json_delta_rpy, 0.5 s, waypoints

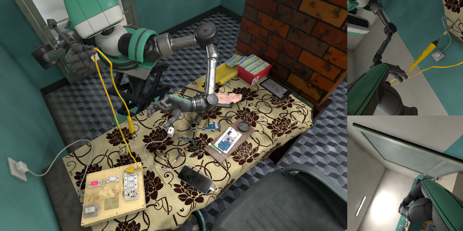R 478 327 587, -16 91 39, 98 17 1, 0, tips 16 41 124, 17 51 126, 7 45 63, -10 43 56, -22 42 51. L 442 466 294, 97 -22 14, 23 97 -7, 67, tips 15 -5 124, 23 -87 125, 6 -87 125, -10 -40 66, -22 -39 60. Camera 799 755 937, -50 -30 -81, -44 90 -7

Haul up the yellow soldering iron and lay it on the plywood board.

{"right": {"position": {"x": 0.2, "y": -0.3, "z": 0.9}, "rotation": {"roll": 0.2, "pitch": 0.0, "yaw": -0.1}, "thumb": {"thumb_x": 1.4, "thumb_y": 21.3, "thumb_z": -9.1}, "index": {"index_x": 3.8, "index_y": -21.6, "index_z": -9.6}, "middle": {"middle_x": 0.0, "middle_y": -0.2, "middle_z": 0.1}, "ring": {"ring_x": -0.1, "ring_y": 0.3, "ring_z": -0.3}, "little": {"little_x": 0.7, "little_y": -0.9, "little_z": 0.8}}, "left": {"position": {"x": -23.4, "y": -66.0, "z": -62.5}, "rotation": {"roll": -6.3, "pitch": -0.6, "yaw": 1.1}, "grip": 0.58, "thumb": {"thumb_x": -1.0, "thumb_y": -4.5, "thumb_z": 0.0}, "index": {"index_x": 0.0, "index_y": 4.1, "index_z": 0.1}, "middle": {"middle_x": 0.0, "middle_y": 4.3, "middle_z": 0.1}, "little": {"little_x": 0.3, "little_y": -0.2, "little_z": -1.5}}}
